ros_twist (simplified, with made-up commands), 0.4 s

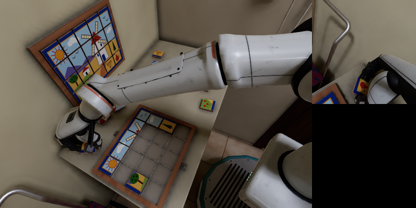R 670 438 889, 0 0 -100, 77 64 0, 50, tips 20 31 176, 34 101 178, 9 103 177, -14 58 83, -30 57 75. Base. Camera 291 412 1437, 46 -39 -79, -72 -69 -8

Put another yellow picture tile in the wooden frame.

twist: {linear: {x: -0.064, y: -0.085, z: 0.030}, angular: {x: 0.00, y: 0.01, z: 0.34}}
gripper: {position: 0.035}
thumb: {thumb_x: 0.000, thumb_y: 0.000, thumb_z: 0.000}
index: {index_x: 0.000, index_y: 0.000, index_z: 0.000}
middle: {middle_x: 0.001, middle_y: 0.003, middle_z: 0.000}
ring: {ring_x: 0.000, ring_y: 0.004, ring_z: -0.003}
little: {little_x: -0.001, little_y: 0.002, little_z: -0.004}
cmd_vel: {linear: {x: 0.000, y: 0.000}, angular: {z: 0.000}}
